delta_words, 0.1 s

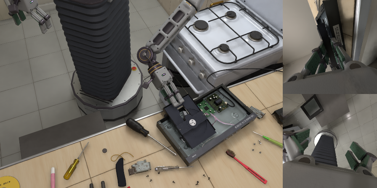R -419 617 773, 0 100 0, -92 0 38, 112. L 153 824 552, 52 37 -77, -20 93 31, 18. Camera 891, 1 81 58, 100 -1 0

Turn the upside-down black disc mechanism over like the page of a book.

R right 0 L left 2 down 2 tipaway 2 tipleft 1 close 17
